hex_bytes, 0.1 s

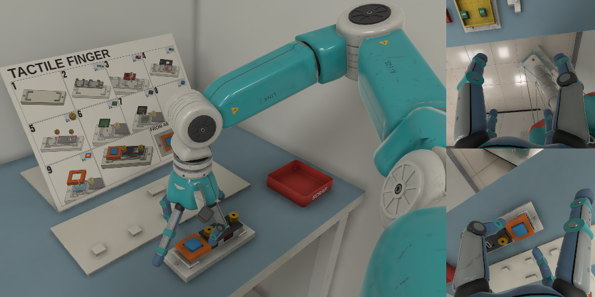R -33 469 512, 0 100 0, -87 0 50, 65, tips 0 -39 123, 95 0 109, 0 39 123, -95 0 109. L -194 276 114, 0 100 0, 14 0 99, 126, tips 0 73 123, 73 0 123, 0 -73 123, -73 0 123. Camera 536, 2 51 86, 100 -4 0

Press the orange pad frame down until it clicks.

7FE80374A800800800693800800800800800800800800800800800800800800800800800800000800800800800800800800800800800800800
